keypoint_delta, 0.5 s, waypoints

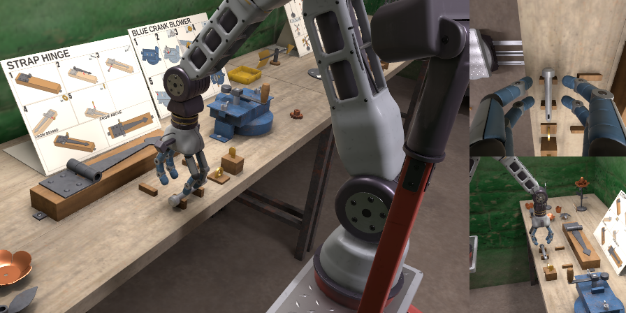R -61 622 990, 0 100 0, -85 0 53, 45, tips 18 -31 147, 18 31 147, -18 31 147, -18 -31 146. Base. Camera 695, 5 48 88, 99 -11 0

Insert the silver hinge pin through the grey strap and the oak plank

R498524499490500507510500495t500506500i500494500m500495500r500505500 B500500500
